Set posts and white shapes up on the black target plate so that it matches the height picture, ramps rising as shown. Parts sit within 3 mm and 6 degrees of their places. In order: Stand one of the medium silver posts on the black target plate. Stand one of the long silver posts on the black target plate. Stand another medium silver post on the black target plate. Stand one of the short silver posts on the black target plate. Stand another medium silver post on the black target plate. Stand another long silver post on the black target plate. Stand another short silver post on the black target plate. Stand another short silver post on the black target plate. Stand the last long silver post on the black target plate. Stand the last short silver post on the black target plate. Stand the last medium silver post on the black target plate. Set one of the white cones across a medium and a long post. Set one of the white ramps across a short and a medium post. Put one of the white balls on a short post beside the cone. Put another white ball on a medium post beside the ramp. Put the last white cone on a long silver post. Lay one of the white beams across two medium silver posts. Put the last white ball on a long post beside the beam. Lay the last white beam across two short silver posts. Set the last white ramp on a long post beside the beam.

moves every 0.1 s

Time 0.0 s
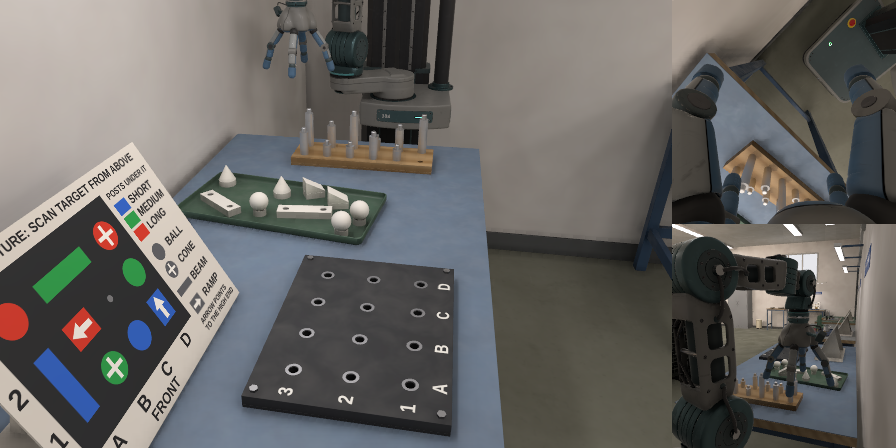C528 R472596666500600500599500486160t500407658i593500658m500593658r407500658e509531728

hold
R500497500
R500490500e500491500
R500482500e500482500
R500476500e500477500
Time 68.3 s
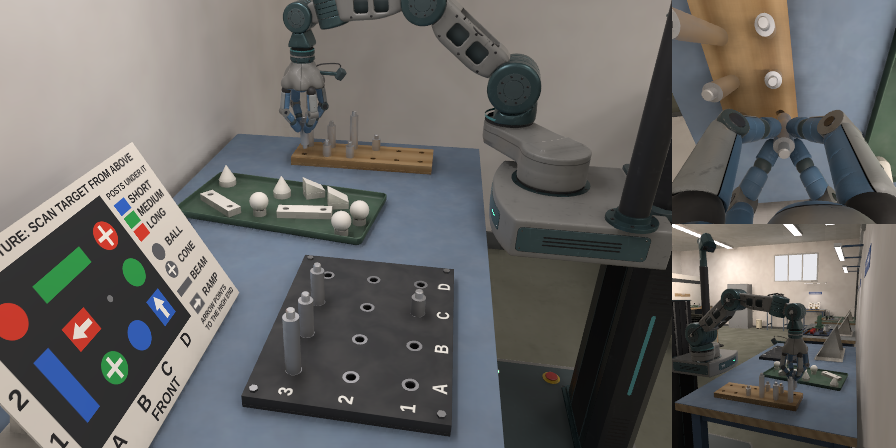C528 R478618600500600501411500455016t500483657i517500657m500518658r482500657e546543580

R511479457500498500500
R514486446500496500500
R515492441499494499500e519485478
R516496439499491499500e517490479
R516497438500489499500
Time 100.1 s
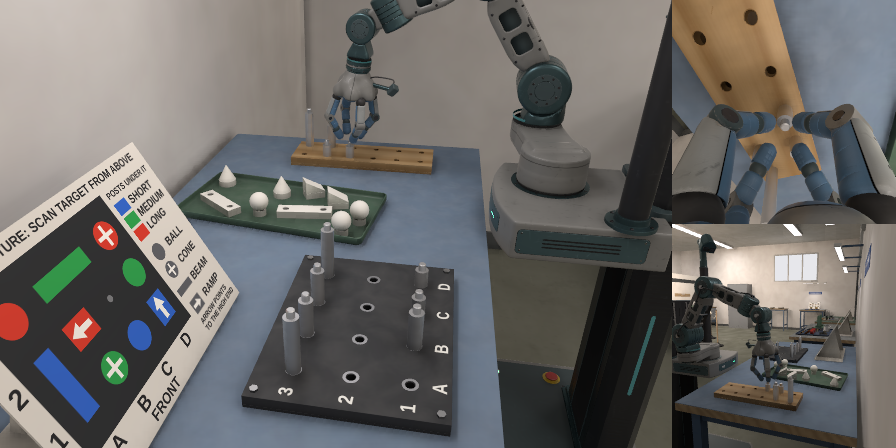C528 R507623598490599506404492472033t500474658i526500657m500526657r474500657e578530576

hold
hold
R500504499
R500509499499499500500
R500514499
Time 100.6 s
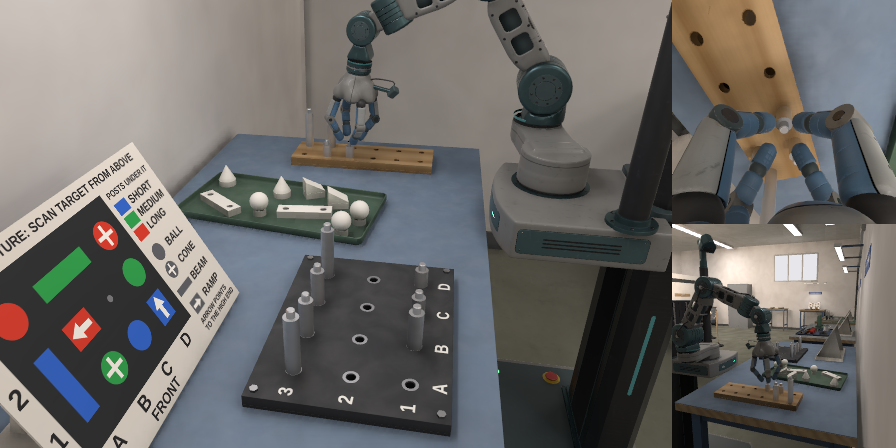C528 R507625597489599506404491472033t500474658i526500657m500526657r474500657e577530576

R501517500
R500517500
R500516500
R500513500
R500508500t500506500i495500500m500495500r505500500
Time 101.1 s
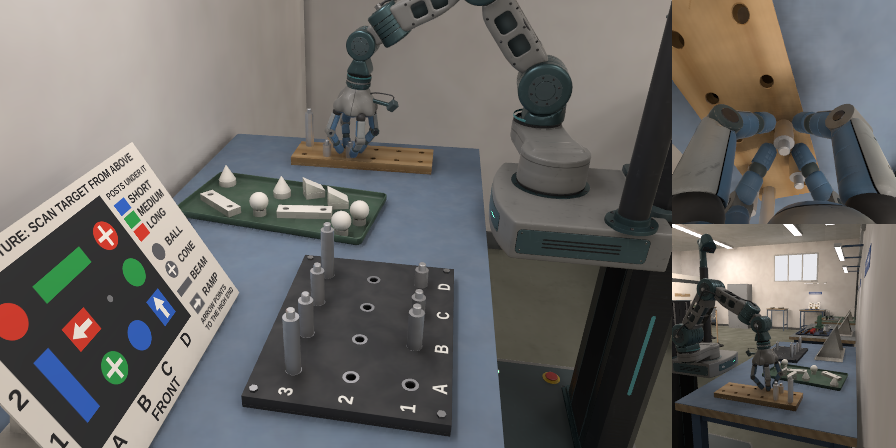C528 R507633597489599505405491472033t500474658i526500657m500526657r474500657e575533577

hold
Rt500506500i495500500m500495500
R500500500t500506500i495500500m500495500r505500500
Rt500506500i495500500m500495500r505500500
Rt500504500i495500500m500495500r505500500
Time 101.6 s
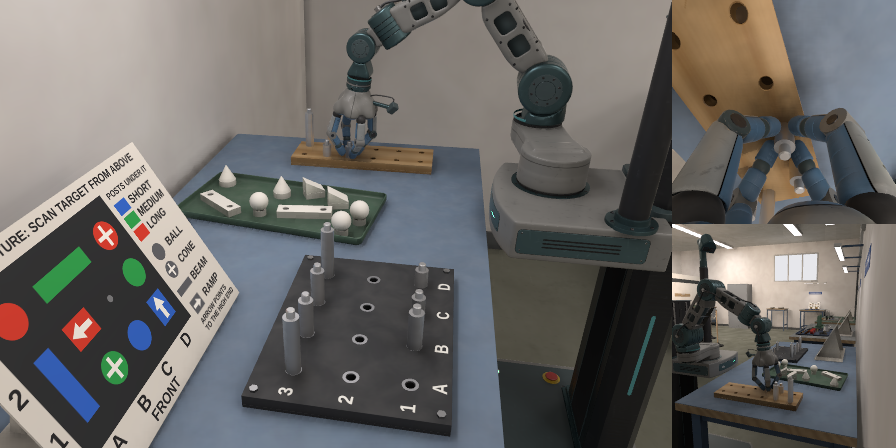C528 R507634597489599505405491472019t500482658i519500658m500520658r480500658e574533578

Rt500503499i498500499m500498499r502500499
Rt500507496i492500496m500491495r508500496
Rt500511494i485500492m500484492r515500492
Rt500513492i482500490m500480489r518500490
R500499500t500513493m500481490
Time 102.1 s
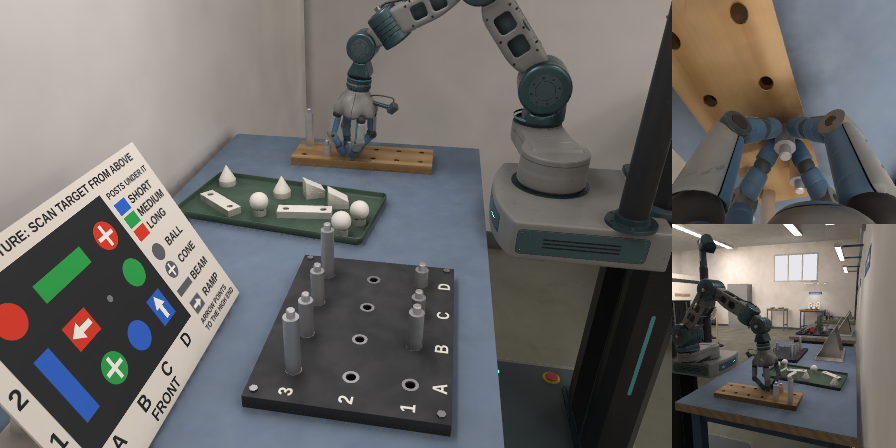C528 R507634597489599505405491472016t500484657i518500657m500519657r482500657e574533578

R500494500
R500488499t500512494
R500480496
R500475490
R499474474
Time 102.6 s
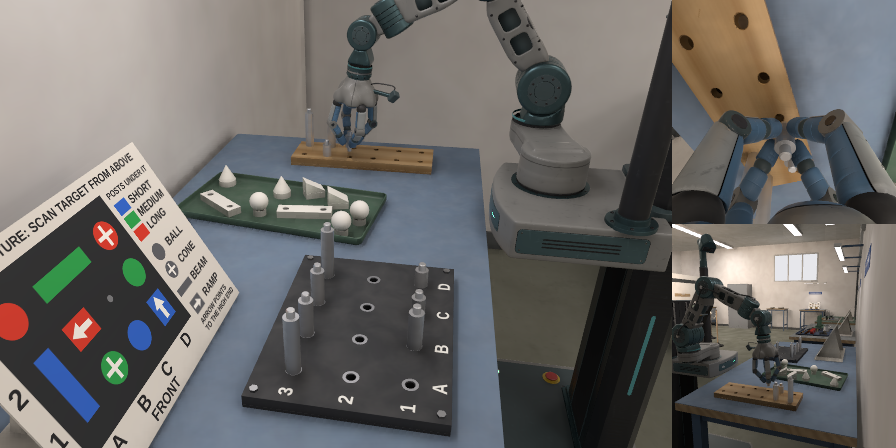C528 R507625594489599505405491472016t500484657i517500657m500519657r482500657e577530576

R499477458500498500500
R498482446500495499500
R499487441500492499500
R499490438500489500500
R499492437500486500500e501499482
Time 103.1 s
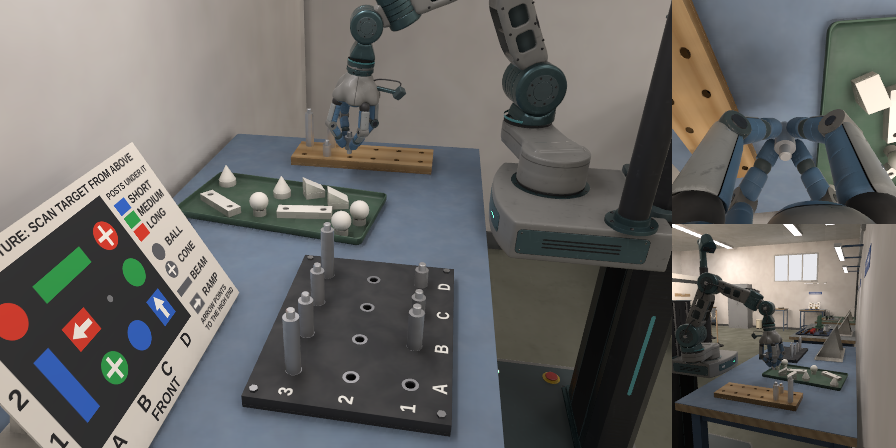C528 R506617568488599505408491461016t500484657i517500657m500519657r482500657e580525566

R499493438500483499500
R499493438499482499500
R498493437499481499500
R499493438500482500500
R499493438500482500500
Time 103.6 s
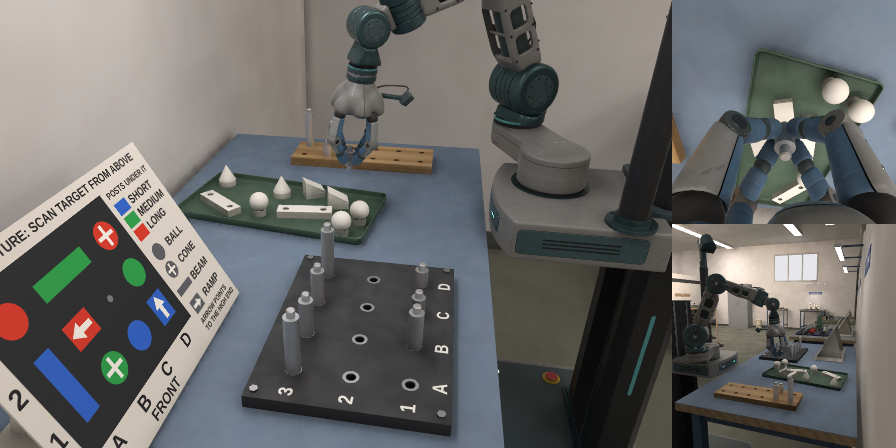C528 R505613532488599501427492432016t500484657i517500657m500519657r482500657e577525557

R499493438499481500500
R498493438499481500500
R498493438500481500500
R499493438500482500500e481509472
R499494438500482500500
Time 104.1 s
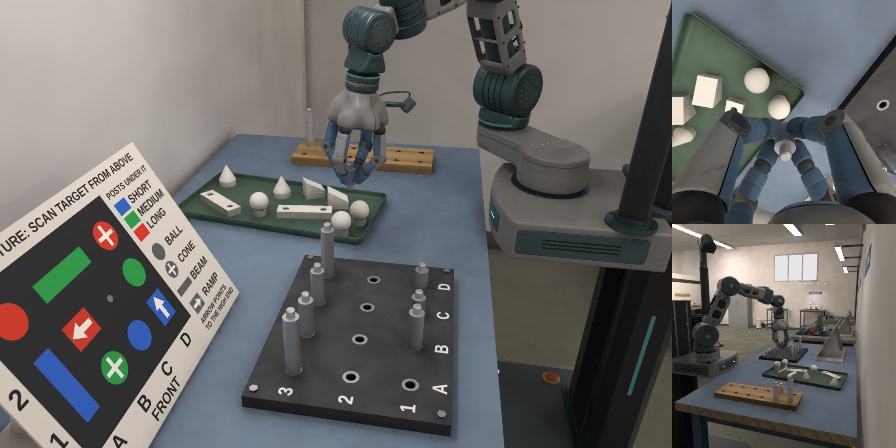C528 R504610499489599497454492412016t500484657i517500657m500519657r482500657e568527545

R499494438499481500500
R498493437499481500500
R498494438500482500500
R499495438500482500500
R499496438499481500500
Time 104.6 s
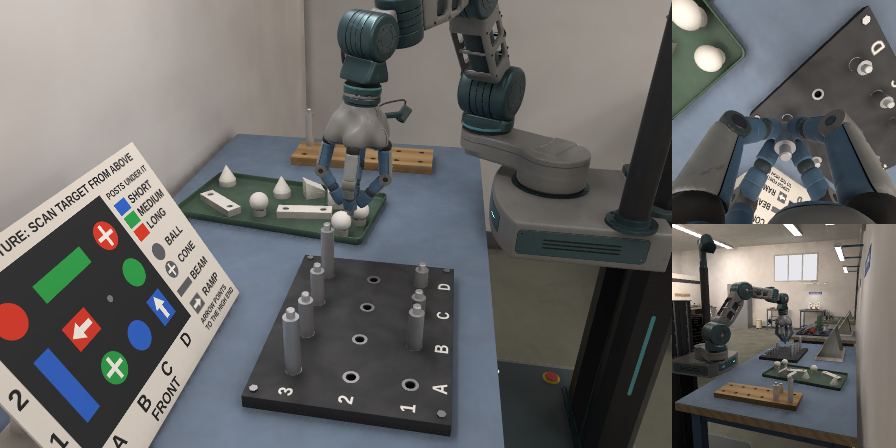C528 R503607469491599494483493402016t500484657i517500657m500519657r482500657e556532527

R498497437499481500500e480517458
R498499438500482500500e481520455
R499501438500482500500
R499503437499484500500
R499504437499486501500
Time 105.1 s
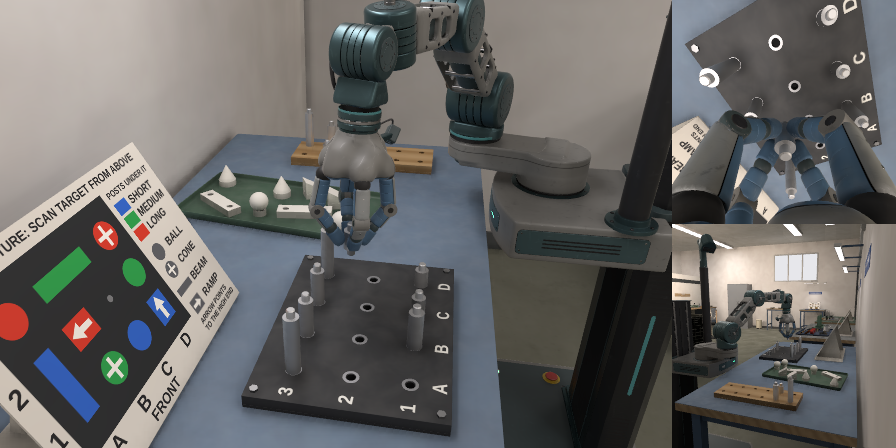C528 R502607433495600491518493402016t500484657i517500657m500519657r482500657e545542502

R499508438499489501500
R499513439499492501500
R498521442500495500500
R498528447
R499535459499499501500e498530464
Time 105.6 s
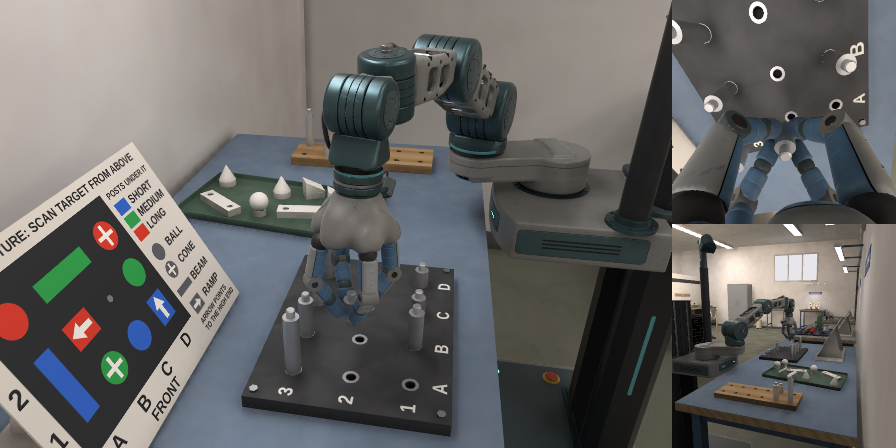C528 R501615405496600492529493405016t500484657i517500657m500519657r482500657e539554473

R499537473
R498531487
R499523494t500511495i483501491m500480489r517501491
R499512500
hold
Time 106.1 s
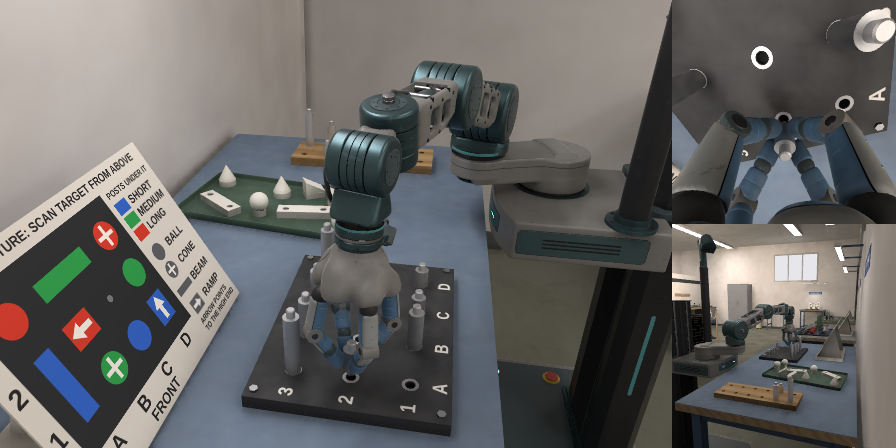C528 R500629397495599491530492405016t500484657i517500657m500519657r482500657e538563466

hold
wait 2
R500500500
hold
R500502501
R501502502500500499500
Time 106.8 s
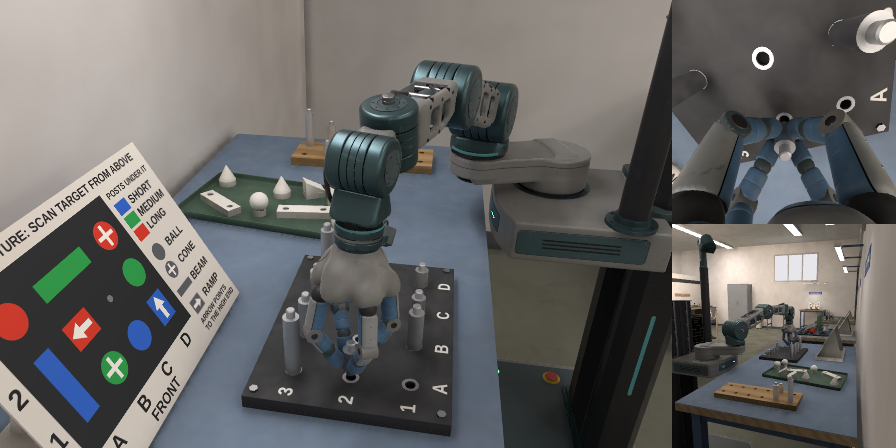C528 R500630397495599490530492405016t500484657i517500657m500519657r482500657e538563467

R501503502
R500503501
R500504500
R500505500
R500506500
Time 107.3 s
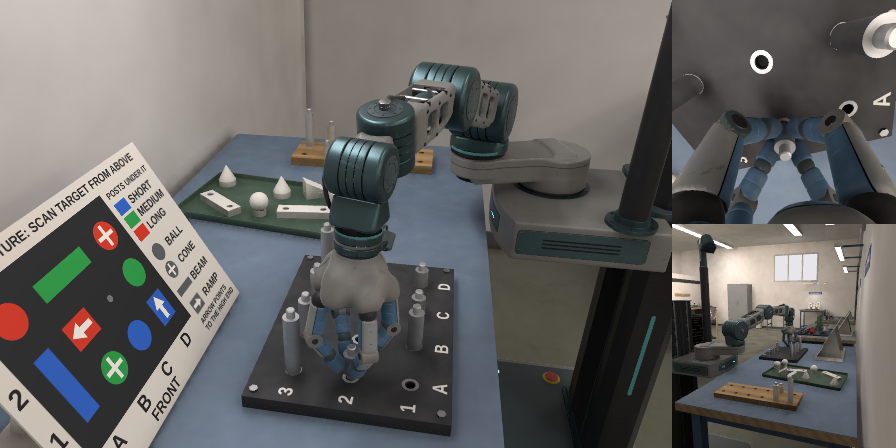C528 R501632398496599491529492405016t500484657i517500657m500519657r482500657e538564467

R500506500
R500506500
R500505500
R500503500
R500502501
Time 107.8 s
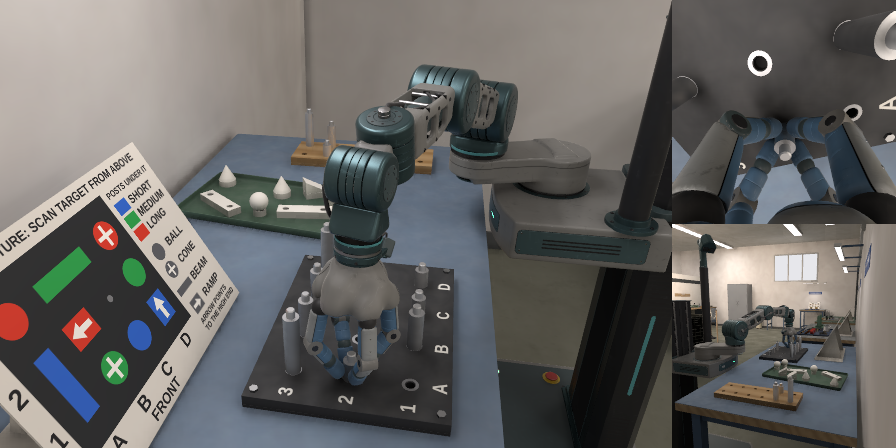C528 R501635398496599490529492405016t500484657i517500657m500519657r482500657e538565467

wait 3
Rt500509496i487501494m500485493r513501494
Rt500503499i496500498m500495498r504500498
Rt500499500i501500500m500501500r499500500
R500501500t500497500i503500500m500503500r497500500
Rt500495500i505500500m500505500r495500500
Rt500491500i508500500m500508500r492500500
Ri506500500m500505500r494500500
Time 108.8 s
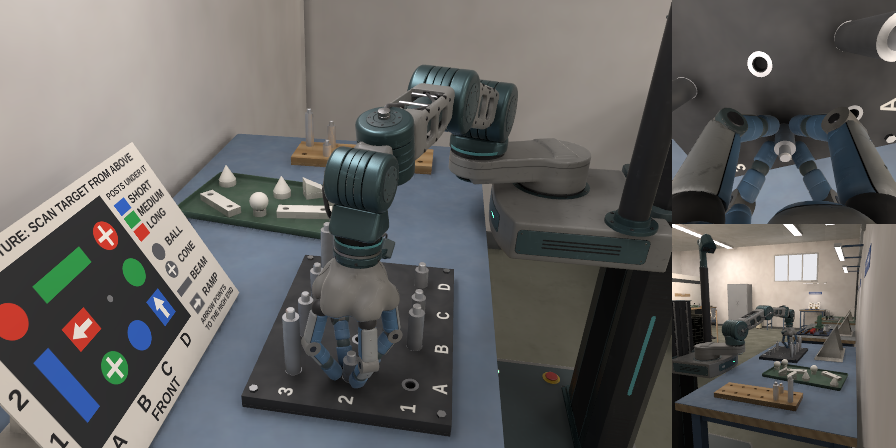C528 R501635398496599490529492405024t500479658i521500657m500523658r478500657e538565467

Rt500495500m500502500r497500500
R500498500t500499500i501500500
R500491500
R500481500
R500466500
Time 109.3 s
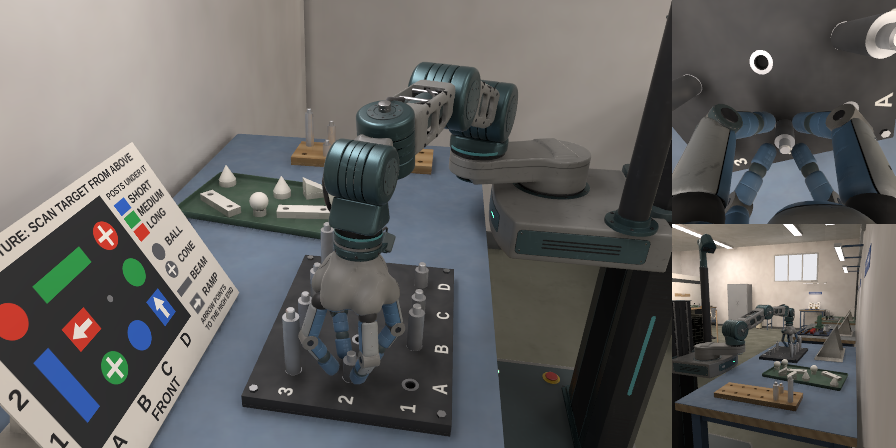C528 R501633398496599490529492405033t500474658i526500657m500526658r474500657e538563467

R500456502
R499453513
R497457527500501500500e499479524
R495465544500502499500e497477540
R494474556500503499500
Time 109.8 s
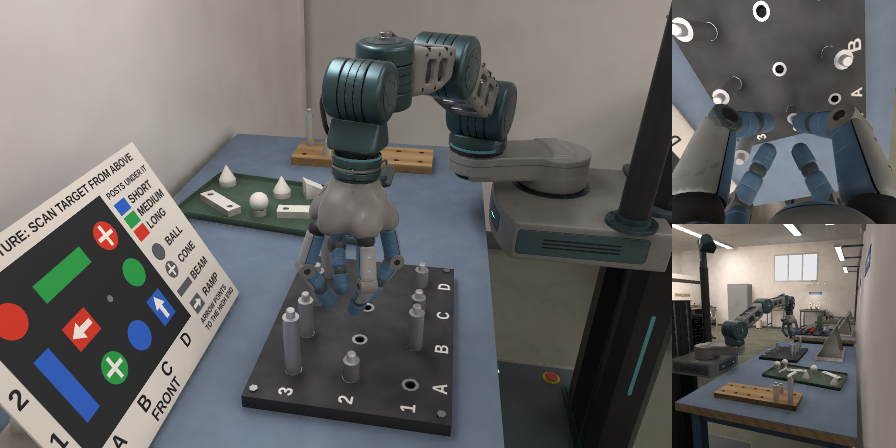C528 R500611405495599490529492405033t500474658i526500657m500526658r474500657e538552477

R494482563501506499500
R494488565501509499500
R494492565501512499500
R494495565501515499500
R494497565502517499500
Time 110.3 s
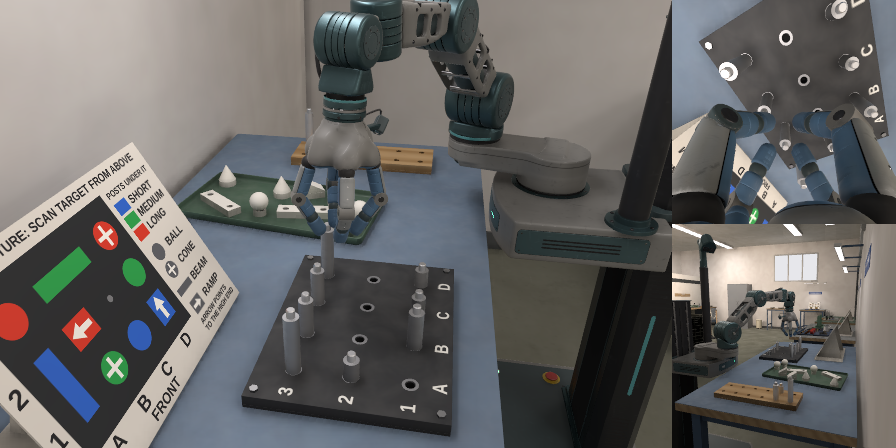C528 R497603441494599491510492401033t500474658i526500657m500526658r474500657e543541505

R494498565502517499500e513487544
R493499565502518498500e512490543
R493498565501518498500e512490542
R494498564501518499500
R494499564501518499500
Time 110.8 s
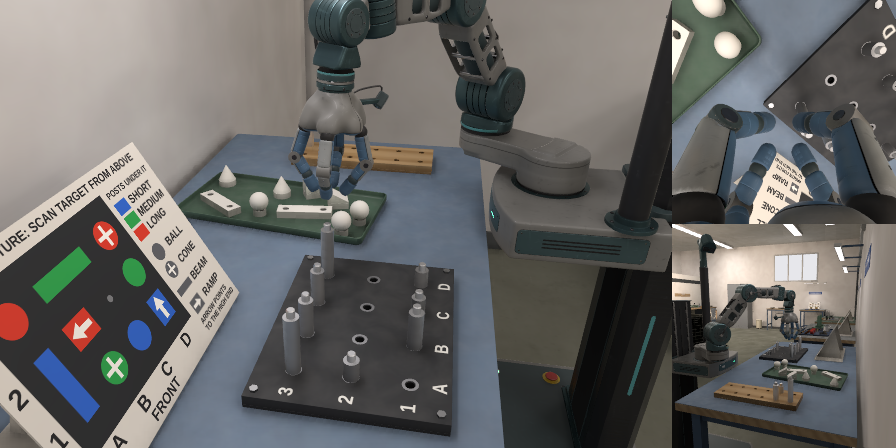C528 R494602476494600495478493403033t500474658i526500657m500526658r474500657e551534528

R493499565501519498500
R493499565501518498500
R493498564501518499500
R493498564501518499500
R493499565501519498500
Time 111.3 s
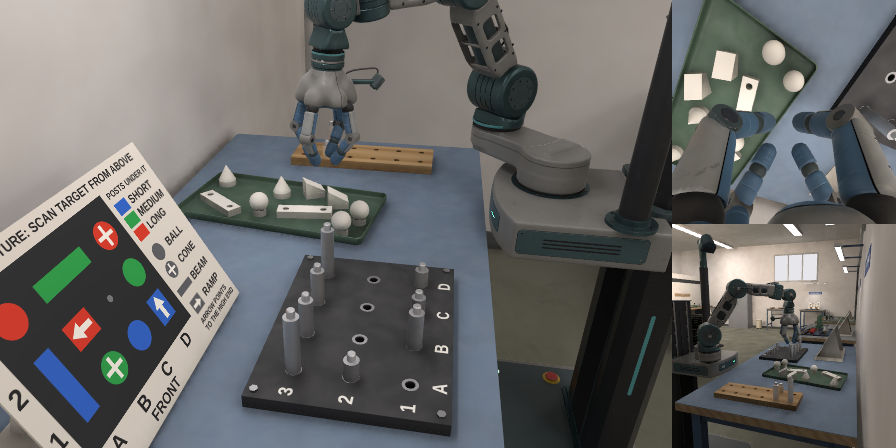C528 R491601510494600497447495416033t500474658i526500657m500526658r474500657e558530545

R493499565501518498500e506500525
R493499564501518499500e507502524
R493498564501518499500e503502522
R493499565501519499500e502503522
R493499565500519499500e500503523
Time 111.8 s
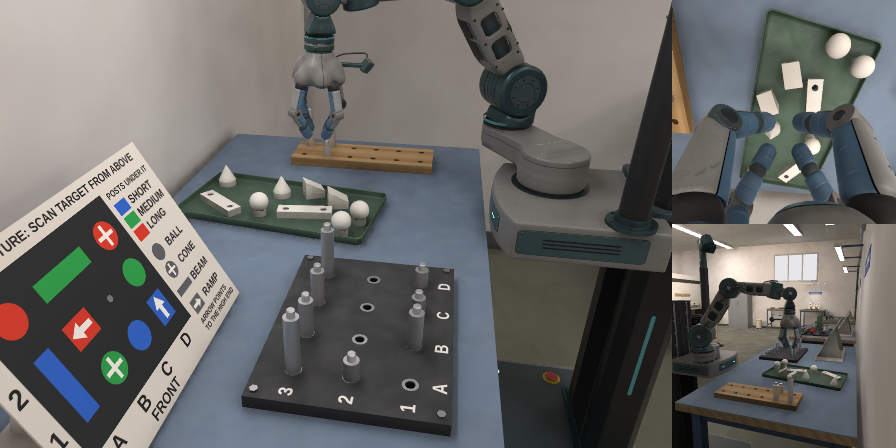C528 R487601544497600500421497438033t500474658i526500657m500526658r474500657e560530558

R494498565500518499500
R493499564500518499500
R492499563500518499500
R493499564500517499500
R493499565500515499500
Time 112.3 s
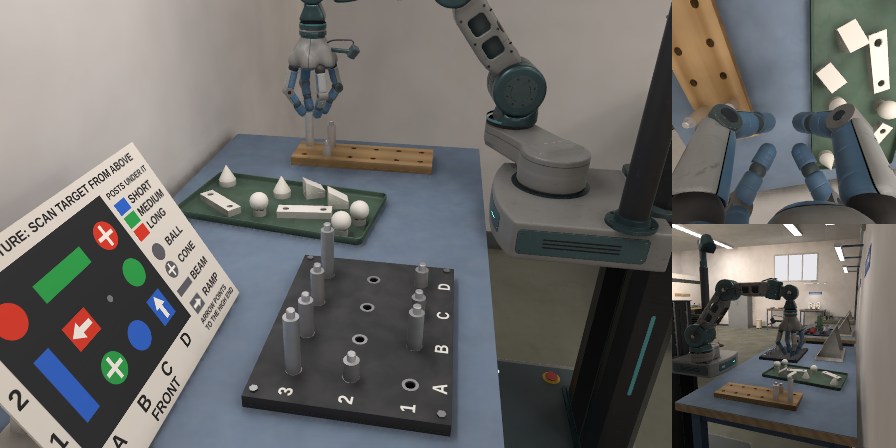C528 R485600575498600499407498464033t500474658i526500657m500526658r474500657e557533570

R493500564501513499500
R493501564501511500500e483518525
R493504562500508500500
R495510557500505500500
R494516546
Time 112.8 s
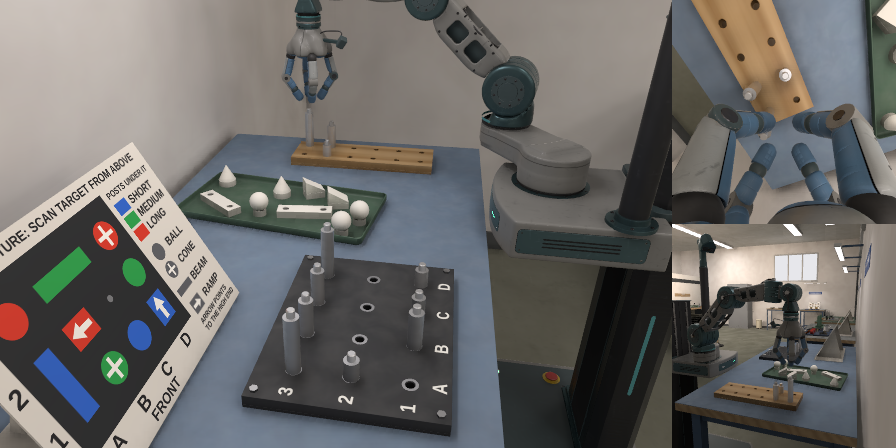C528 R482602611500600499401500484033t500474658i526500657m500526658r474500657e548542584

R496519529
R498518514
R499511504
hold
hold
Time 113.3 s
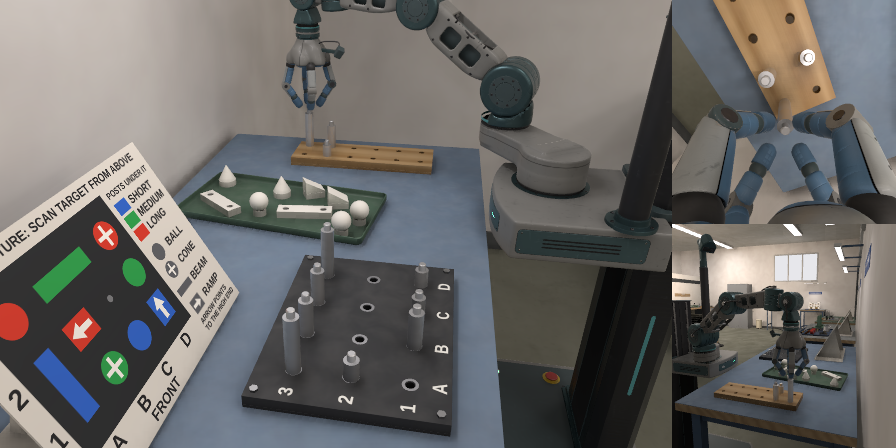C528 R481609619500600499401500484033t500474658i526500657m500526658r474500657e546547588

hold
R499504499
R499508499501500500500
R499512499
R500515499
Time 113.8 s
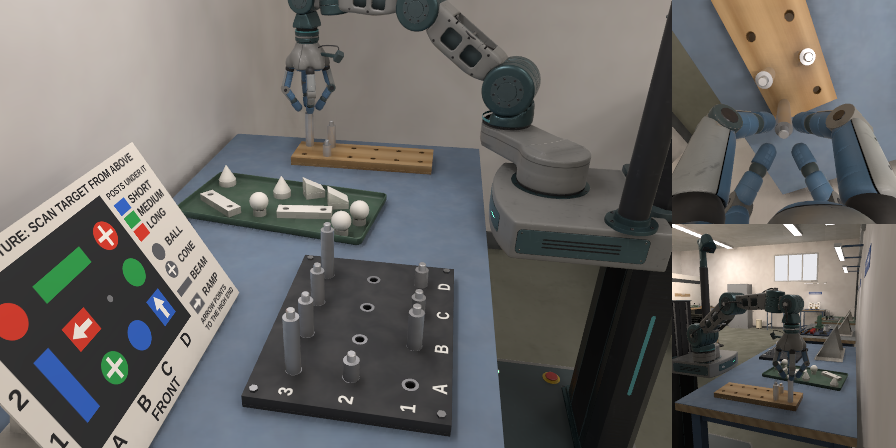C528 R480612619500600500401500484033t500474658i526500657m500526658r474500657e546547588

R500516500
R500515500
R500511500
R500507500t500505500i495500500m500495500r504500500
R500503500
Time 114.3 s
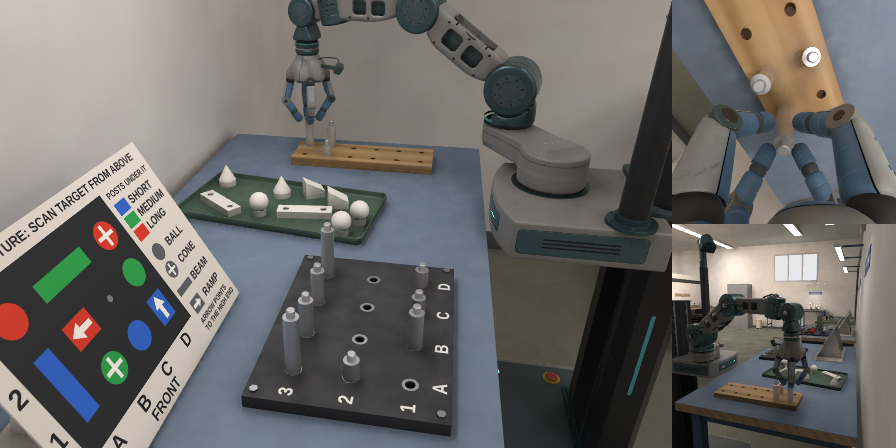C528 R480619619500600500401500484032t500475658i525500657m500525658r474500657e546549588

Rt500506500m500495500r504500500
Rt500506500i495500500m500495500r505500500
Rt500506500i495500500m500495500
Rt500506500i495500500m500495500r504500500
Rt500500499i500500499m500499499r505500500
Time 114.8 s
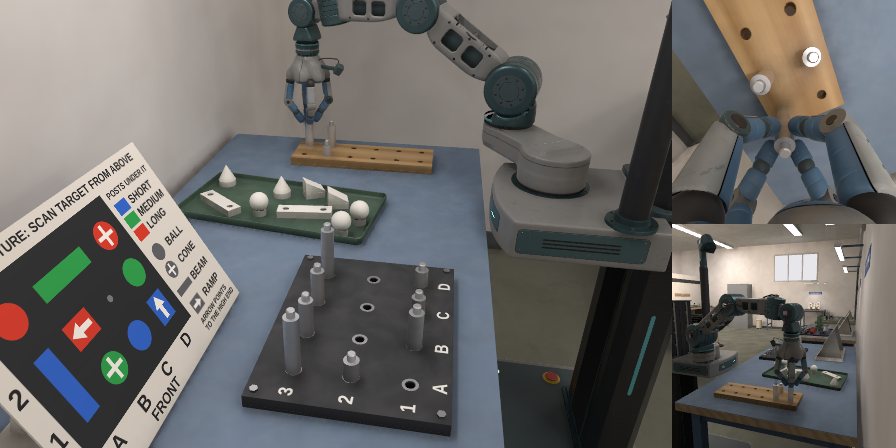C528 R480619619500600500401500484019t500482659i519500658m500520658r480500657e546549588

Ri501500500r502500500
R500501500t500507497i492500497m500490496r506500497
Rt500512495i484500493m500484493r511500494
R500499500r511500494
R500494500r511500494
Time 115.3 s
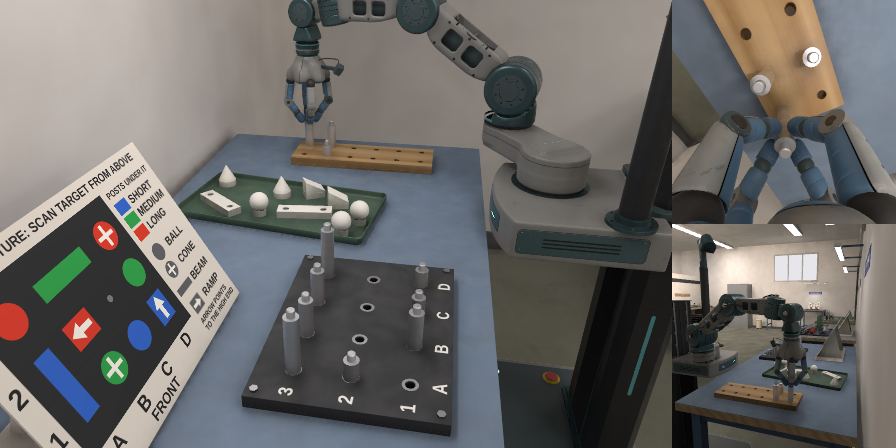C528 R481619619500600500401500484017t500483658i518500658m500519658r482500657e546549588

R500488499
R501480496
R501475490
R503473474500499500500t500511495i484500492m500483492r513500493
R506476457500498500500t500512494i482500491m501482491r515500492
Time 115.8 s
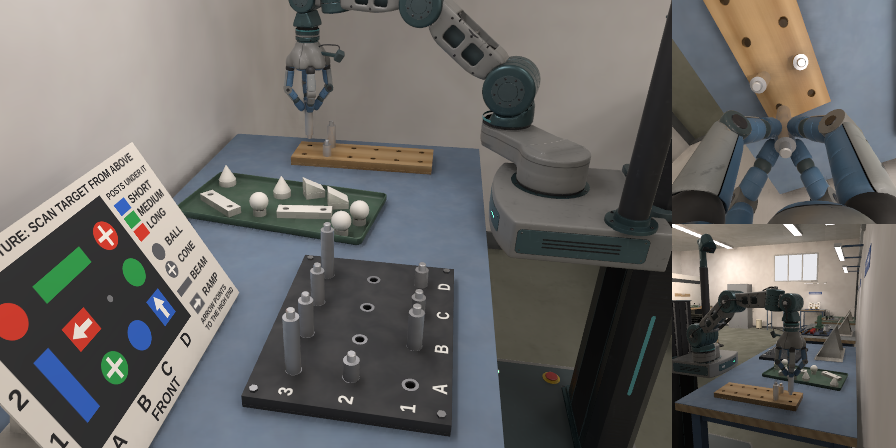C528 R481609614499600500401500484017t500483658i518500658m500519658r482500657e548544585

R508481445500495499500t500514493i481500489m501480489r516500491
R508486440500493499500i481500490
R508490438500490500500m501480490
R508492437499488500500t500513494m501480490
R509492437499486499500
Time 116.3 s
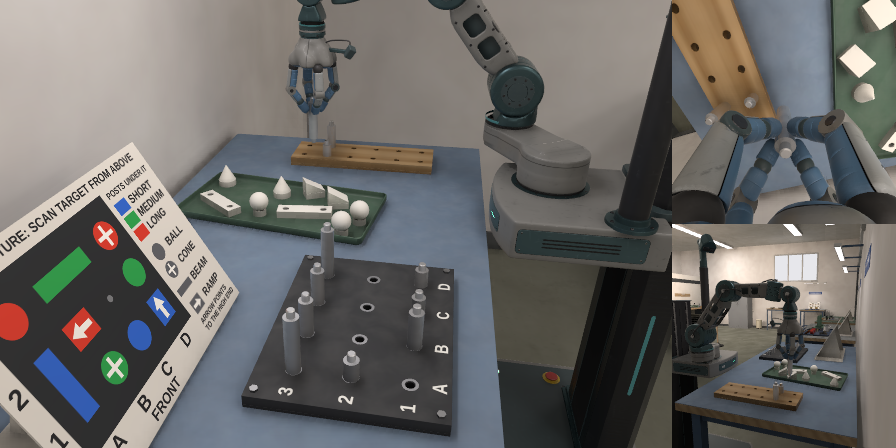C528 R485602583499600501405499470016t500484658i518500657m500519658r483500657e556533571

R508493438499484499500
R508493437499484499500
R508493438500484500500e505496479
R508493438500484500500
R508492438499483500500
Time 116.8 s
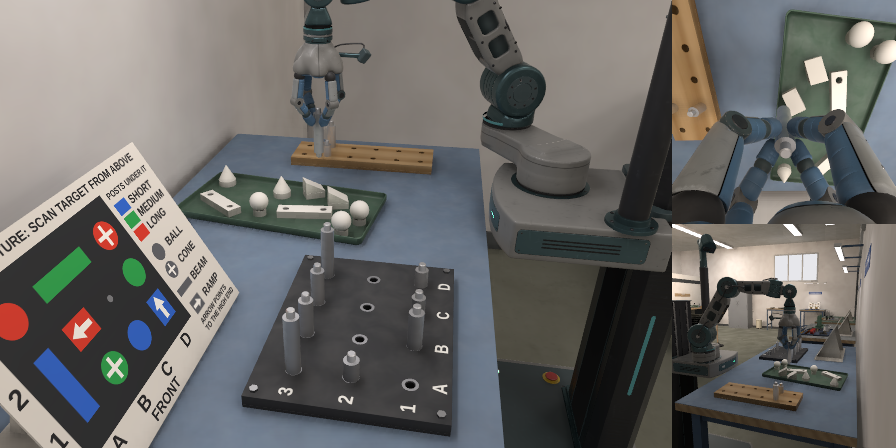C528 R489598550499600501417500444016t500484658i518500657m500519658r483500657e560529559

R508492437499483499500
R508493437500484499500
R508494437500484500500
R508493438499483500500
R508492439499484500500m501480490
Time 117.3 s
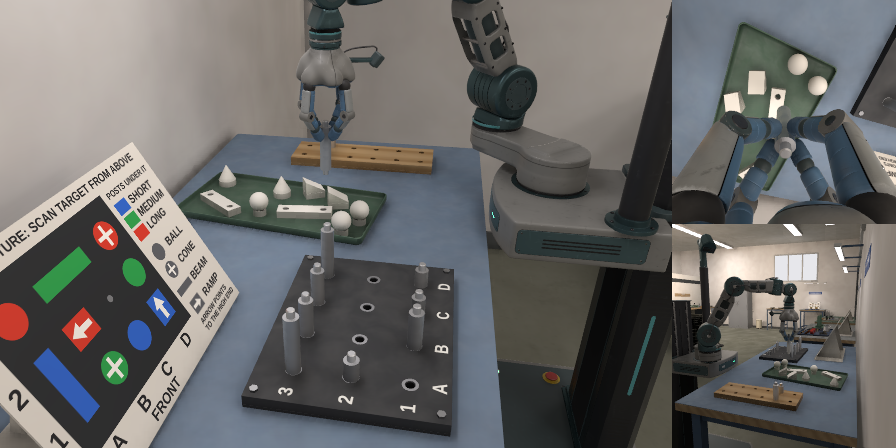C528 R493594517500600501438500422016t500484658i518500657m500519658r483500657e558528547

R508493438500484500500m501480490e489507471
R508493437500484500500m501480490
R509493438500484500500m501480490
R508493438500483500500m501480490
R508493438500483500500m502480490
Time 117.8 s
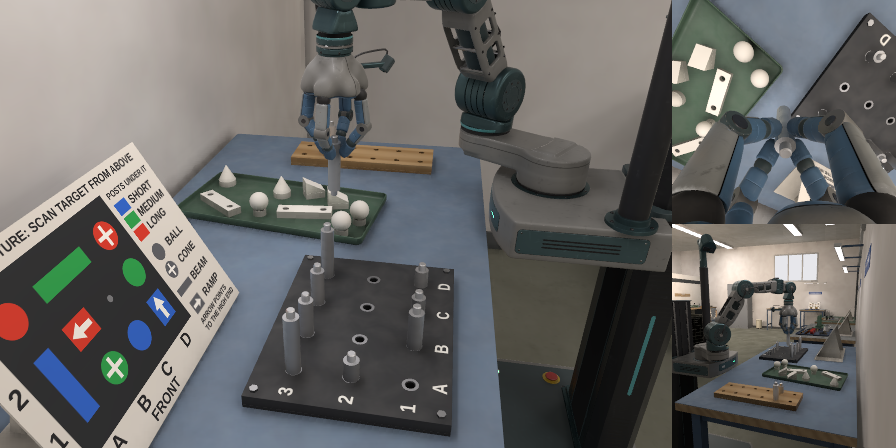C528 R496591484500600501464500407016t500484658i518500657m500519658r483500657e552530530

R508493437499484500500m502480490
R508494437499484500500m502480490e489502454
R508495438500485500500m502480490e493498450
R509497437500486500500m502480490r516500492e495497450
R509500437500488501500m502480490e500499447
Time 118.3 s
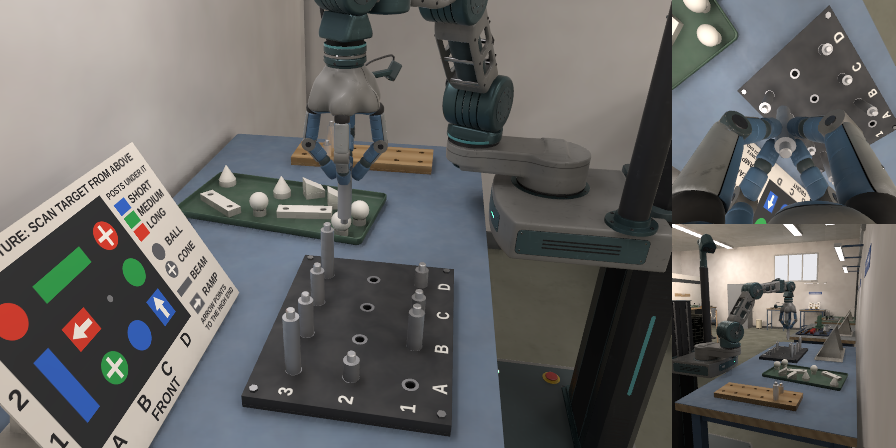C528 R500588454500600500489500401016t500484658i518500657m500519658r483500657e546531505

R508503439499491501500m502480490e502501445
R509509438500494501500m502480489e503507446
R508517442500496501500m502480489e502511451
R507526454m502480489e497516466
R505534469m502480489e494518481
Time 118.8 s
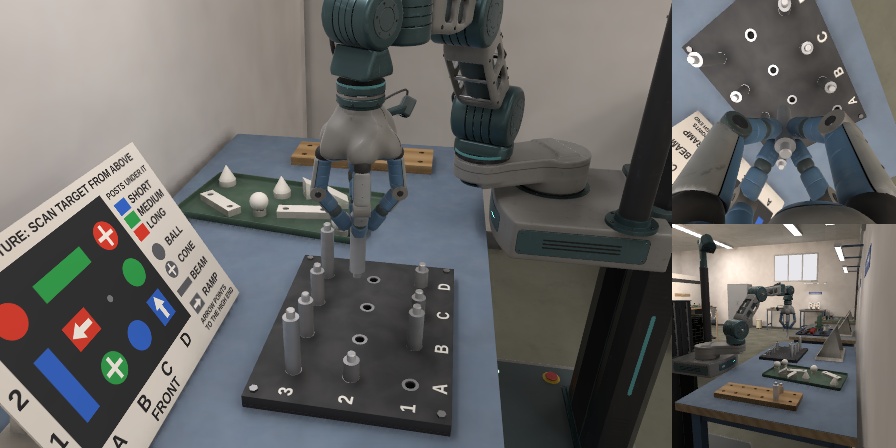C528 R504594421500600501502501400016t500484658i518500657m500519658r483500657e545536479

R502541485m502480489e494513494
R500542495499500500500m502480489
R500535500m502480489
R500524502m502480489
R500512501m502480489
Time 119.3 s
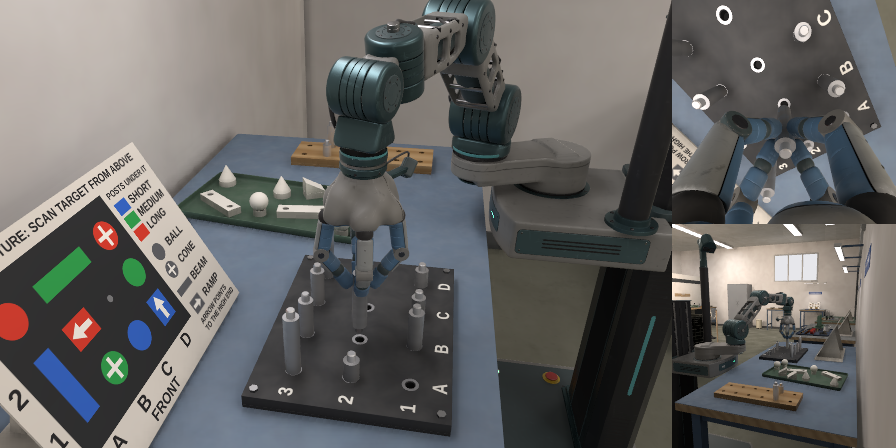C528 R504613417500600500502500400016t500484658i518500657m500519658r483500657e543541477

Rm502480489
Rm502480489
Rm502480489
Rm502480489
Rm502480489
Rm502479489
R501499501m502479489
Rt501512494m502479489
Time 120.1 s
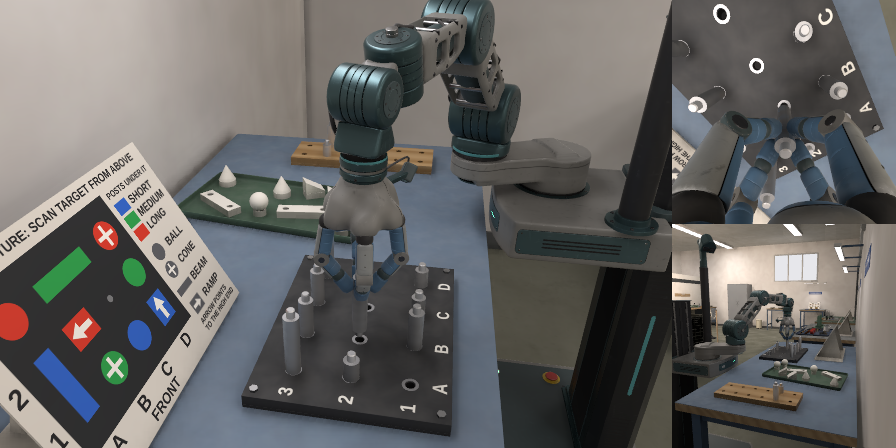C528 R504614417500600500502500400016t500484658i518500657m500519658r483500657e543541478

Rt501512494m503479489
Rt501512494m503479489
Rt501512494m503479489
Rt501512494m503479489
R500501501499500500500t501512494m503479489
R500504502498500500500t501512494m503479489
R500505502498500500500t501512494m503479489
R500505501t501512494m503479489
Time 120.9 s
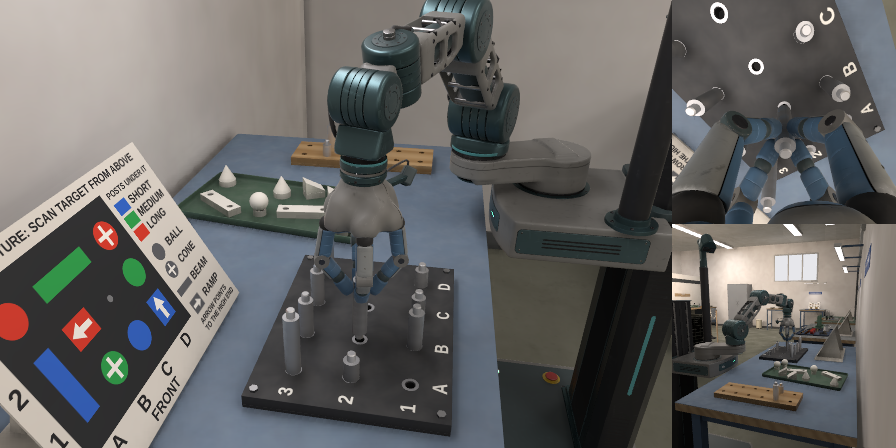C528 R504616417500600498502498400016t500484658i518500657m500519658r483500657e543541479

R500505500t501512494m503479489
R500506501t501512494m503479489
R500506501t501512494i481501490m503479489
R500505500t501512494m503479489
R500504500t501512494m503479489
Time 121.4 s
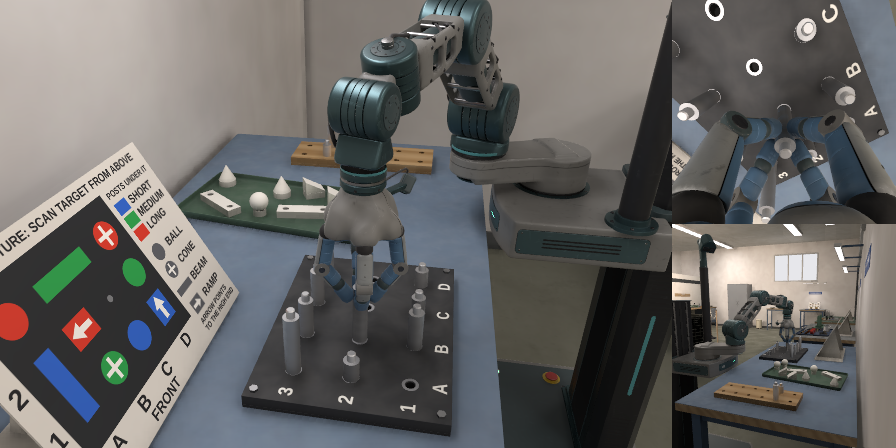C528 R504619417500600498502498400016t500484658i518500657m500519658r483500657e542541479

R500503500t501512494i481501489m503479488
R500502501t501512494m503479488
Rt501512494m503479488
Rt501512494i481501490m503479489r516501492
Rt501512494i481501490m503479489r516501492
Rt501512494i481501490m503479489r516501492
R500501500t501509496i486501493m502484492r512501494
Rt500503499i495500498m501495498r504500498
Rt500499500i501500500m500501500r499500500
Rt500497500i503500500m500503500r497500500
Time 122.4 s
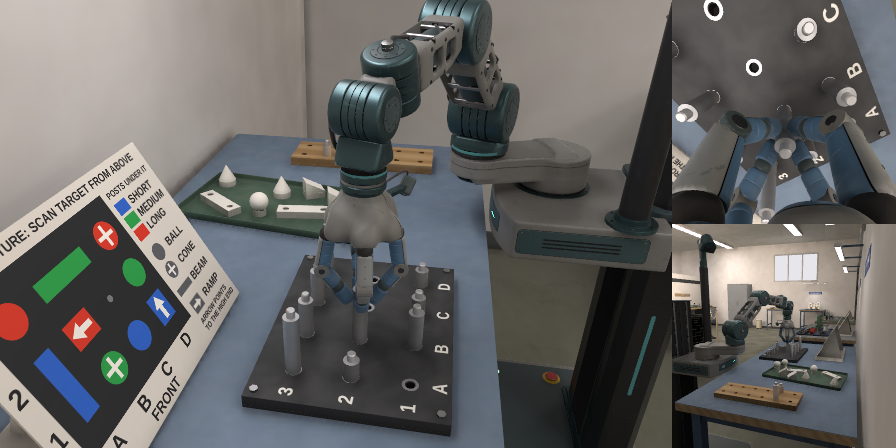C528 R504619417500600498502498400019t500483658i519500658m500520658r481500657e542541479

Rt500495500i505500500m500505500r495500500
Rt500490499i509500499m500508499r491500500
Rt500492499i506500499m500506499r493500500
Rt500496500i503500500m500502499r497500500
R500498500
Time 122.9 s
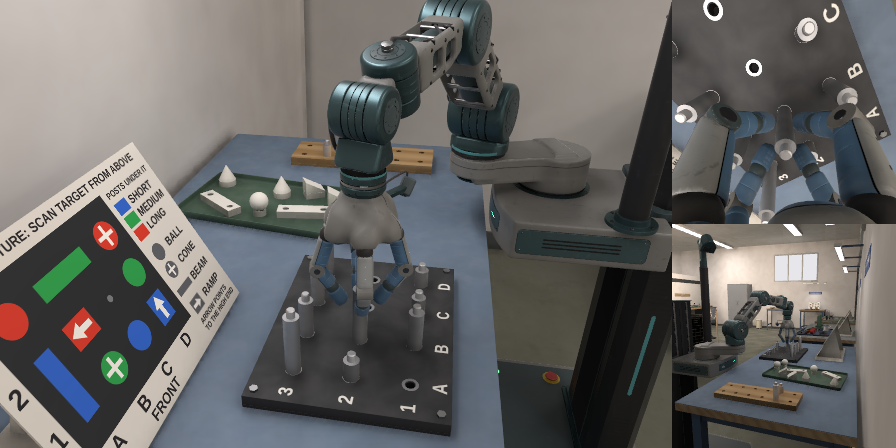C528 R504620417500600498502498400035t500473657i526500657m500527657r474500657e542542479

R500491500m500499500
R500482501
R500474504
R499469510
R498472526500501499500
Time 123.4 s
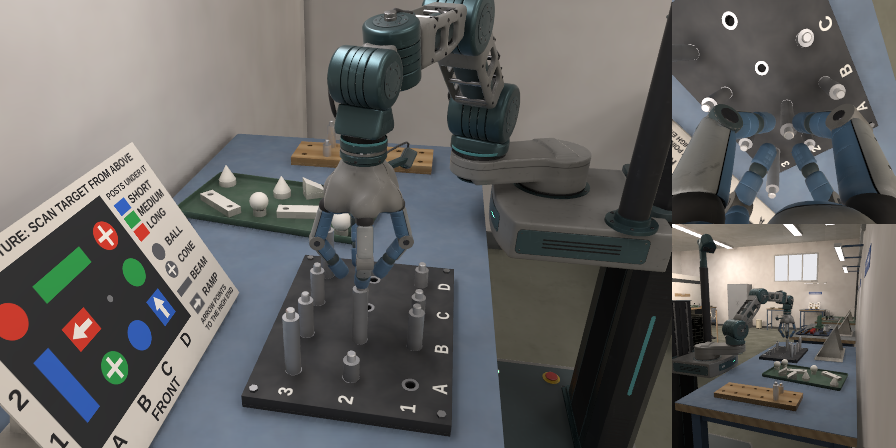C528 R504608420499600498502498400033t500474658i526500657m500526657r474500657e543538481

R496480544500502499500
R495489557500504500500
R495495562500506500500
R495500563500509499500
R495503563501512499500
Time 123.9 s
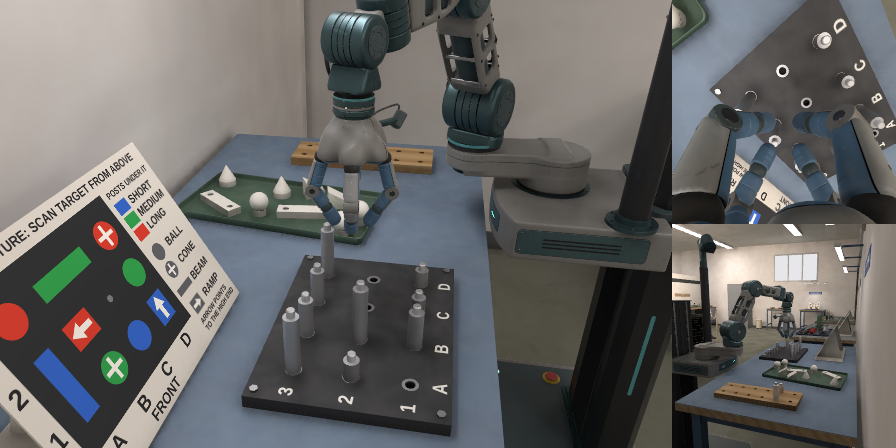C528 R502604447499600497493497400033t500474658i526500657m500526657r474500657e547528505

R495504564501513499500
R496504563501514500500
R495504564501515500500
R495503563501515499500
R495503563501514499500
